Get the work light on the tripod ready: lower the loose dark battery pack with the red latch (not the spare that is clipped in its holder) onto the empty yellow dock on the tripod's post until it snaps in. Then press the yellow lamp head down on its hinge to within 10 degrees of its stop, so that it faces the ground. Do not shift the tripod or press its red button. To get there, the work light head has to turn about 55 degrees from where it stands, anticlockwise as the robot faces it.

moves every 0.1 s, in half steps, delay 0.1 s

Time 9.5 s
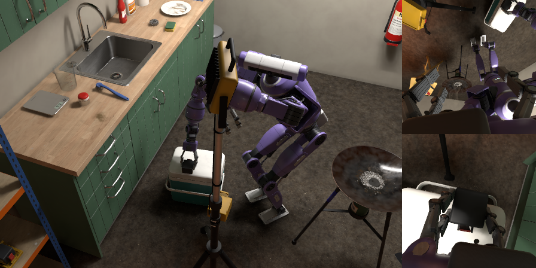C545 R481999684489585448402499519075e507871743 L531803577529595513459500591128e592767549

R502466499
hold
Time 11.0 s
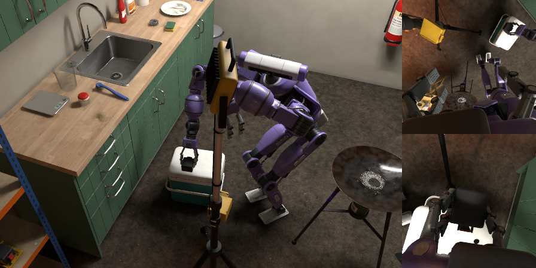C545 R481979667488584448402499521075e502857746 L531802565501600498457502590128e604777539

R502420424 L504478451483496532500e542530479
R502418424498502499500 L504472453483498532500e543528483
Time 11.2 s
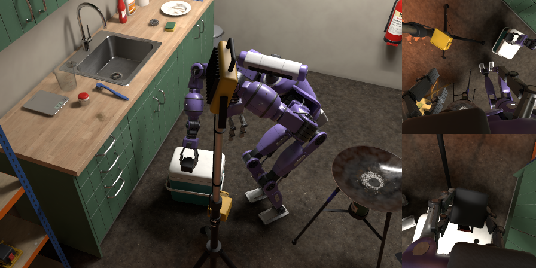C545 R482970658487584448402499522075e500854744 L531800560489599491456503590128e608780537

R502420424498502499500 L507468454483498532500e543526485
R502422424 L509464453483498532500e540528486
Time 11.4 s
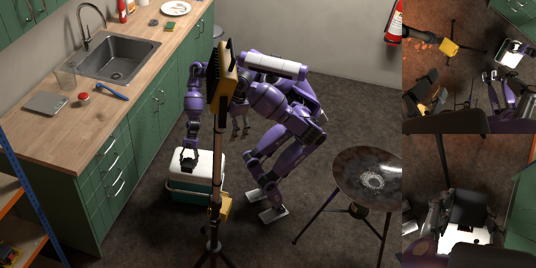C545 R482962650487584448403499523075e497850742 L532797554477596484455503589128e613783535

R501420422498502501500 L509458453483498532500
R502420424500504500500 L511454453483496532500
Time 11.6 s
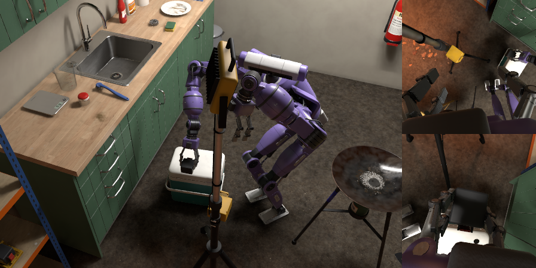C545 R482953642487584448403499524075e495847738 L533793549465591478454504588128e618786534

R502418424 L514448456483496532500
R502420424498502501500 L516444457483498532500
